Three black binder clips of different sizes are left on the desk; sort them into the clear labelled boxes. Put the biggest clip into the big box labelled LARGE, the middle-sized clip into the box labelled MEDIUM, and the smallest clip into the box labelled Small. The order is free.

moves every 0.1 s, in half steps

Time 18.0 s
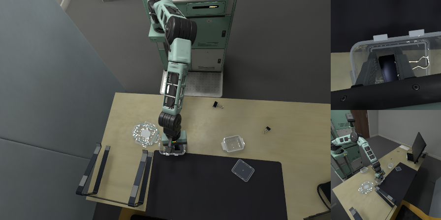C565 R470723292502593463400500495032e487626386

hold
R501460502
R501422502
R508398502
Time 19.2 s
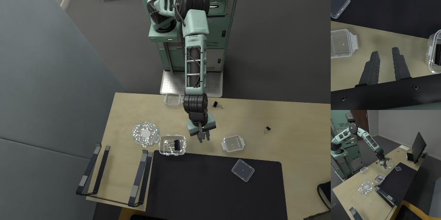C565 R506702300513591462405501470024e498611399

R613502527499476498500
R610504526496478498500
R607506526496478498500
R607506526496478498500
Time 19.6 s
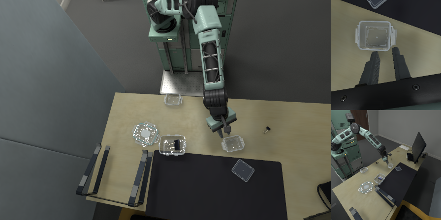C565 R529704305520591463411502455024e505612402

R610506526497478499500
R610506526497478499500
R610508526496478498500
R607510526496478498500
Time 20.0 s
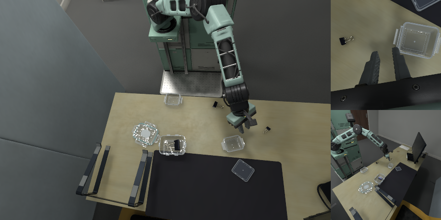C565 R552706310527589464419501442024e513616405

R608510527497478499500
R608512527497478499500
R603516526496480498500
R583522520496484498500
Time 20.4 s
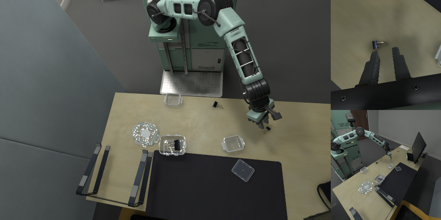C565 R573709315533589467428500430024e520623406

R559522515497488499500
R531512509
R512502504
hold
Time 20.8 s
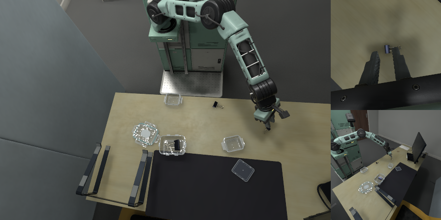C565 R579711317534588468431500427024e523628406

hold
hold
R503508498500506500500
R507520493500514500500
R513534490500514500500
